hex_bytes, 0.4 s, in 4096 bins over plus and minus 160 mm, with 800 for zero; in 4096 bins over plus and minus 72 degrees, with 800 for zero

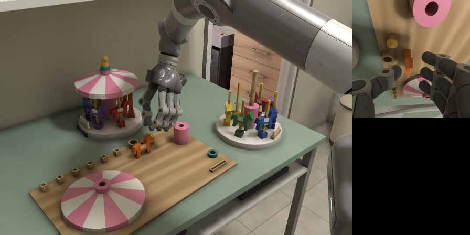R -64 525 886, -22 91 -37, 70 -12 -71, 33, tips 0 -30 176, 30 27 178, 0 27 178, -30 27 178. Base. Camera 635, 0 50 87, 100 -1 0

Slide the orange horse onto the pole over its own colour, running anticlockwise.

7CE7D894C800800800D408008447F38007C97F08007D68008007DE7FF800800800
